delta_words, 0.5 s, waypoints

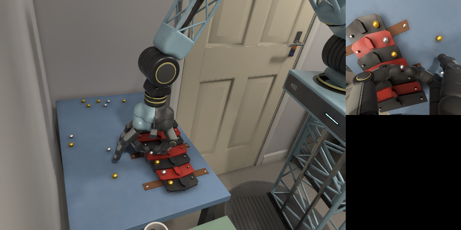R -11 509 577, -1 100 0, -100 -1 0, 7, tips 0 -18 160, 30 96 176, 0 12 161, -30 95 176. Camera 555, 6 54 84, 99 -11 0

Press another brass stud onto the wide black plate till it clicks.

R left 20 up 14 near 16 cw 2 open 19t500492498i500521488m500511499r500518490
